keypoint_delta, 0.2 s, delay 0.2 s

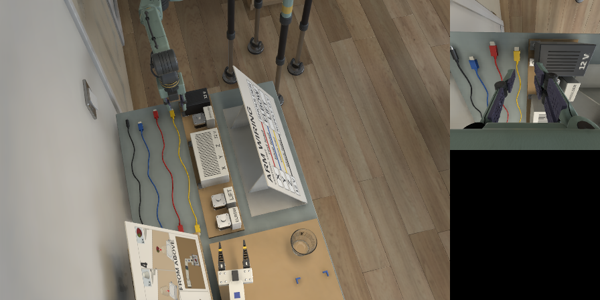R -205 1408 832, 1 100 0, 97 -1 24, 37. Base. Camera 1504, -2 91 42, 100 2 0

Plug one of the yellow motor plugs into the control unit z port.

R496515500506500504487501499 B500500500
